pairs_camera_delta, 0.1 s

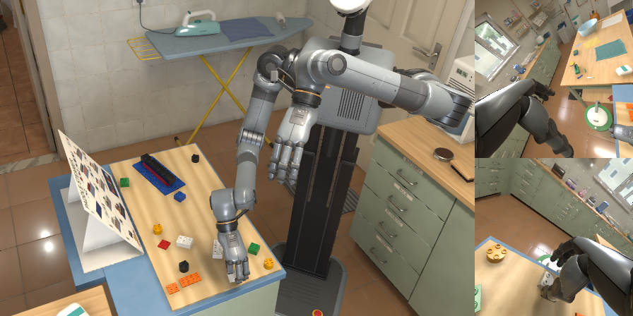R -1 339 1409, -4 78 62, 32 60 -73, 52, tips 17 12 124, 27 81 124, 6 81 125, -13 41 66. L 107 8 1057, -5 79 62, 35 -56 75, 96, tips 17 13 122, 29 -106 123, 6 -107 125, -18 -107 121. Camera 1191, 5 -79 -62

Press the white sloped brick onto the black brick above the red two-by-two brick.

R: position x=-6 y=+11 z=+12 rotation rx=-0.5 ry=+0.6 rz=+0.6 grip=-1 thumb thumb_x=+0 thumb_y=+0 thumb_z=+0 index index_x=+0 index_y=+0 index_z=+0 middle middle_x=+0 middle_y=+0 middle_z=+0 ring ring_x=+0 ring_y=+0 ring_z=+0 | L: position x=+0 y=+0 z=+0
